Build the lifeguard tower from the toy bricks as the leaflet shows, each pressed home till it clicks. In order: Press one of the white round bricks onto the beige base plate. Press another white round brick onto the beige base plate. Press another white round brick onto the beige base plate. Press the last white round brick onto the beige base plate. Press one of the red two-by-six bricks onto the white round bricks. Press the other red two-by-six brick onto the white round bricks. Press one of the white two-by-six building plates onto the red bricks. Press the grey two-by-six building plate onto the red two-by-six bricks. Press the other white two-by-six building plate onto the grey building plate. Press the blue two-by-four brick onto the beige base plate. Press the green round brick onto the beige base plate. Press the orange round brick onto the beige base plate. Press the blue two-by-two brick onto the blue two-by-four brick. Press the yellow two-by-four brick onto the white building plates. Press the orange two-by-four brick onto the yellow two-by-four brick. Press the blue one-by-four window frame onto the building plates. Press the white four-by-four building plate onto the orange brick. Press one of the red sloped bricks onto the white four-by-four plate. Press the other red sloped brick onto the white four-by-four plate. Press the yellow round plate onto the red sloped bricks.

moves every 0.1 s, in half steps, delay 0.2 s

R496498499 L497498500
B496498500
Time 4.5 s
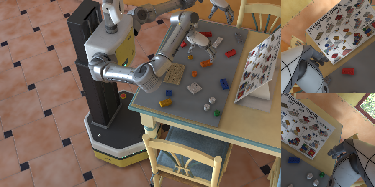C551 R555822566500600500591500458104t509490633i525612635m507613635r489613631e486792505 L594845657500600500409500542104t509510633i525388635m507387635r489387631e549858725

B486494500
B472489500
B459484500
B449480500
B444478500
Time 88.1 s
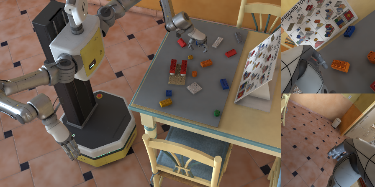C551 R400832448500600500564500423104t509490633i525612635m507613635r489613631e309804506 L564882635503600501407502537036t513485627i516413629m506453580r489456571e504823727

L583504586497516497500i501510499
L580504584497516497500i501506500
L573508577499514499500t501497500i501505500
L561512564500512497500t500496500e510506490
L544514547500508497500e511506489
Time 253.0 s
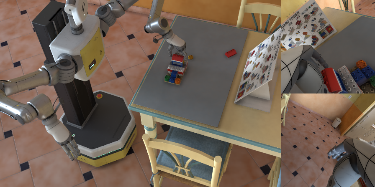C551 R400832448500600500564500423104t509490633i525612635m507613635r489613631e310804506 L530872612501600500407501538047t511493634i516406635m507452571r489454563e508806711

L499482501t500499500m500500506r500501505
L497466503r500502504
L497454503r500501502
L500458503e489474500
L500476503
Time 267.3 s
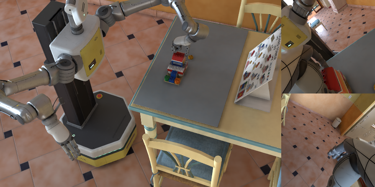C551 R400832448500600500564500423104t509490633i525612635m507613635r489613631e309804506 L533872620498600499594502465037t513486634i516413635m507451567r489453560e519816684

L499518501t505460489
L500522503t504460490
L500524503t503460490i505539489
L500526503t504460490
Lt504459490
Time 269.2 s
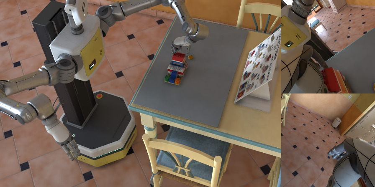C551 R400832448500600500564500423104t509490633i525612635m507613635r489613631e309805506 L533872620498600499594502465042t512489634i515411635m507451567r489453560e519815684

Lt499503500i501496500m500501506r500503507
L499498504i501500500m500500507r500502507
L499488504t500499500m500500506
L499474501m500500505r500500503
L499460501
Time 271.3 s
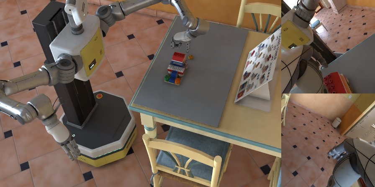C551 R400832448500600500564500423104t509490633i525612635m507613635r489613631e309804506 L533864621498600499594502465048t511493634i516405635m507453580r489456571e518812684

Lt498512498i500489498
hold
hold
hold
Lt500501500
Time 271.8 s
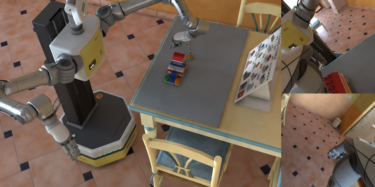C551 R400832448500600500564500423104t509490633i525612635m507613635r489613631e309804506 L533864621498600499594502465070t509509633i516391635m507453580r489456571e518812684

hold
L501498504500498500500t501495501i501500500
L514500514501486501500t501491501i500504500
L530504527501472501500t502488501i500507500
L539506537501466501500t502489500i500507499e497504523
L539506540503464500500t502489498i500505499e497498520
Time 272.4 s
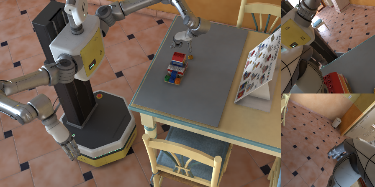C551 R400832448500600500564500423104t509490633i525612635m507613635r489613631e309804506 L535864622497600500596503471063t510504634i516396637m507453580r489456571e518812685

L538506538503464500500t502489495i500506499
L538514535503464500500t503489492i500508497
L535542535503464500500t503490490i500510493
L532572533503468500500t502490493i500510490
L525584528503474500500t502492496i500510491
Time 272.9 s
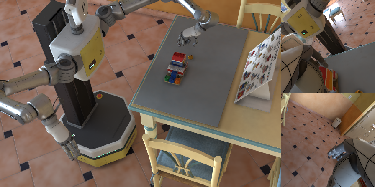C551 R399832448500600500564500423104t509490633i525612635m507613635r489613631e309804506 L546867631496600501600504503039t513485628i516408634m507453580r489456571e517813691

L520578523500480500500i500510495e503532511
L513562518500484500500t499504503i500500501
L508542514500488497500t499501501i500503499m500500497r500500497
L504522507t499506501i501503499m499500500r500500501
Lt500499498i500501498r500500501
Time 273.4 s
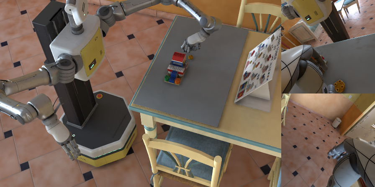C551 R400832448500600500564500423104t509490633i525612635m507613635r489613631e309804506 L551886637494600503597505523027t515479624i516419625m507453580r489456571e518821695

L499500501t500498499i500502500m500500502
Lt501496499i500501500
hold
L499498501t500497500
Lt500498499i500503499m500500499r500500499
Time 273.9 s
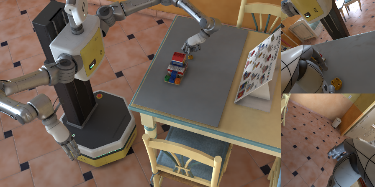C551 R400832448500600500564500423104t509490633i525612635m507613635r489613631e309804506 L552888637496600502597504525023t515478623i517423624m507453581r489456571e518823696

L499502499499500501500t500499500i500501500r501500500
L497524500t500499500i500499500r501500500
L499548501i500499500r500500501
L500552503i500499500m500500501
L500538503
L497522503
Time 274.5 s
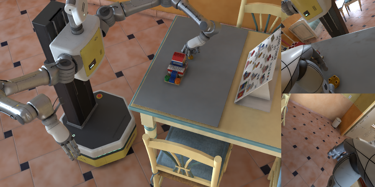C551 R400832448500600500564500423104t509490633i525612635m507613635r489613631e309804506 L552895637495600502597504525021t515475622i517423623m507453580r490456572e519826695

L497512500
hold
hold
Lt500498500i500501500
Lt501495500i501505500
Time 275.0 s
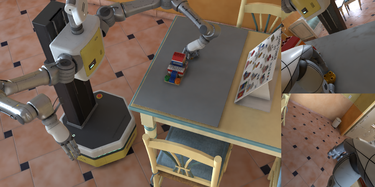C551 R400832448500600500564500423104t509490633i525612635m507613635r489613631e309804506 L552899637495600502597504525021t515475622i517423623m507453581r489456572e519829695

Lt501495500
Lt501495500i501505500
Lt501495500i500505500
Lt500499500i500502500
Lt500497499i500502499m500500499r500500499
Lt500495498i500504498m500500496r500500497
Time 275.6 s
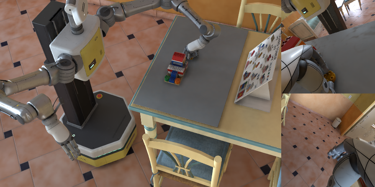C551 R400832448500600500564500423104t509490633i525612635m507613635r489613631e309804506 L552899637495600502597504525013t516470623i518429624m507453581r489456572e519829695

Lt500495498
L499496504t501495499i501505499m500500496r500500497
L497490503m500500497r500500497e501492496
L499482501t500495499m500500497r500500497e500486494
L499478501t500495499m500500497r500500497
L500474503
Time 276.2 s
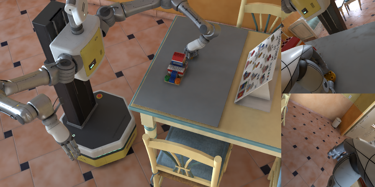C551 R400832448500600500564500423104t509490633i525612635m507613635r489613631e309804506 L552898637495600502597504525012t516469622i518429624m507453575r489456568e519828695

L500468503t500495499m500500497r500499497
L499458501
L499452501
L499466501t500495499m500499498r500499498
hold
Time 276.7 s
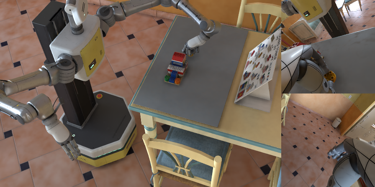C551 R400832448500600500564500423104t509490633i525612635m507613635r489613631e309805506 L552891637495600502597504525012t516469622i518429624m507453571r489456563e518825696

hold
L500498503
L497494503500498500500
L492470494500490500500
L486440486501480501500e493466504
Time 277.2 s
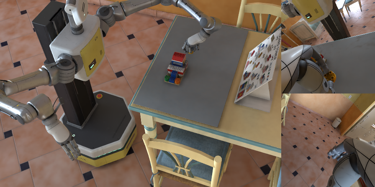C551 R400832448500600500564500423104t509490633i525612635m507613635r489613631e309805506 L552887637495600502597504525012t516469623i518429624m507452569r489455562e518823696

L477418477501472501500e487456513
L473414473499464501500e484456521
L472426472499462501500e483460523
L472444472500460503500
L470468470500462503500
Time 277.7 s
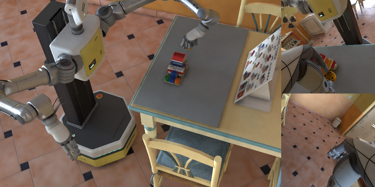C551 R400832448500600500564500423104t509490633i525612635m507613635r489613631e309804506 L548872632494600502590504543012t516469623i518429624m507452569r489455562e515815700

L470484470500460503500
L469494472500460503500
L468498473499460501500
L468500473499462501500
L468500473499462501500e482482524
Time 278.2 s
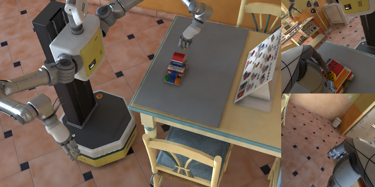C551 R400832448500600500564500423104t509490633i525612635m507613635r489613631e309804506 L540864624492600501570505572012t516469623i518429624m507452569r489455562e511809706

L469504474499464501500
L473506479499470501500
L483506489499482501500
Lt500496499
L499500501499498499500t500497499i500504498m500500501r500500501
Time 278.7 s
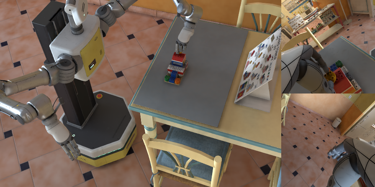C551 R400832448500600500564500423104t509490633i525612635m507613635r489613631e310805506 L533865617491600499544505590012t516469623i518429624m507452569r489455562e507805712

Li500503498m500501502r500500502
Lm500501503
L497500503r500501502
L500510503501502501500m500500502
L501518501506502503500
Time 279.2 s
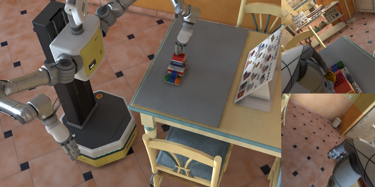C551 R400832448500600500564500423104t509490633i525612635m507613635r489613631e310805506 L532865616491600498540505591012t516469623i518429623m507453571r489455563e506804713

L500518500
L499510501503500500500
L497506503
L499506501
L499506501
